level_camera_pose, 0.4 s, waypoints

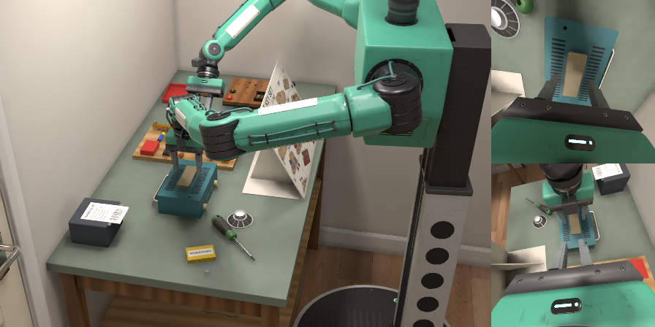R -138 1039 1824, -16 71 -69, -98 0 22, 22. L -173 1142 1694, 0 100 0, -98 0 22, 60. Base. Camera 1245, 0 55 83, 100 0 0
R465760706484571431402500522022 L457785673500600500402500522060 B500500500

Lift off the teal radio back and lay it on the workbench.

L457791674500600500402500522060
